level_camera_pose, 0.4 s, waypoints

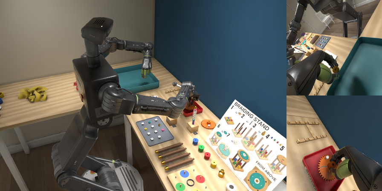R 318 932 1257, -1 100 0, 62 0 79, 14, tips 15 29 124, 25 59 126, 6 57 125, -10 43 56, -22 42 51. L 1 853 1512, -1 100 -1, 12 1 99, 17, tips 15 -28 124, 24 -59 125, 6 -61 125, -10 -43 56, -22 -41 51. Base. Camera 983, -1 57 82, 100 1 0
R579733564499600500562500579014t500500500i500500500m500500500r500500500l500500500 L500713628499600499512501599017t500500500i500500500m500500500r500500500l500500500 B500500500

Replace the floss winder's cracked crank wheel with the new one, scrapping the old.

R579738564500600500562500579000t503518495i497489496m500493497 L500713628499600499512501599002t502488497i499507498m500504499r499500500
